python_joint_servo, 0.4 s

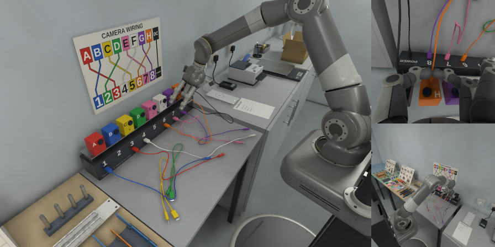R joints 20 38 31 91 -28 48 -107, 719 67 993, 23 16 -96, -31 95 9, 0, tips 0 -14 158, 30 112 167, 0 7 160, -30 113 166. Torso joints 773. Base. Camera 1 725 1558, 59 -54 -60, -67 -75 1
arm.servo_j([0.342, 0.671, 0.536, 1.584, -0.481, 0.844, -1.867])
arm.gripper.move(0.000)
arm.move_thumb(0.000, -0.014, 0.158)
arm.move_index(0.030, 0.112, 0.167)
arm.move_middle(0.000, 0.007, 0.160)
arm.move_ring(-0.030, 0.113, 0.166)
torso.move(0.773)
base.move(0.000, 0.000, 0.000)

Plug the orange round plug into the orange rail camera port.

arm.servo_j([0.332, 0.699, 0.538, 1.535, -0.495, 0.863, -1.895])
arm.move_thumb(0.000, -0.011, 0.156)
arm.move_index(0.030, 0.116, 0.165)
arm.move_middle(0.000, 0.002, 0.158)
arm.move_ring(-0.030, 0.115, 0.164)
